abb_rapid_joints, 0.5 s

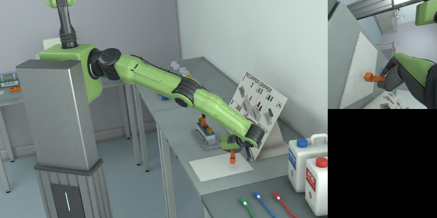R joints -57 73 38 93 -19, 151 -614 84, 71 3 -70, 1 100 5, 3, tips 15 34 124, 16 60 125, 6 44 64, -10 42 56. Torso joints 780. Base. Camera -1420 -999 979, 85 36 -39, 35 -93 -10
MoveAbsJ [-57.3,72.7,38.1,92.6,-19.2], vmax, fine, tool0;
g_MoveTo 3.3;
Set_thumb [15.2,33.9,123.9];
Set_index [15.8,60.3,125.1];
Set_middle [6.4,44.2,64.0];
Set_ring [-10.0,42.1,56.3];
Set_torso [780.2];
Set_base [0.0,0.0,0.0];

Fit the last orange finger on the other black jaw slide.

MoveAbsJ [-57.6,84.2,51.6,94.8,-17.6], vmax, fine, tool0;
g_MoveTo 0.0;
Set_thumb [16.2,45.7,119.9];
Set_index [17.7,48.1,121.2];
Set_middle [6.4,45.3,62.3];
Set_ring [-9.9,42.2,56.1];
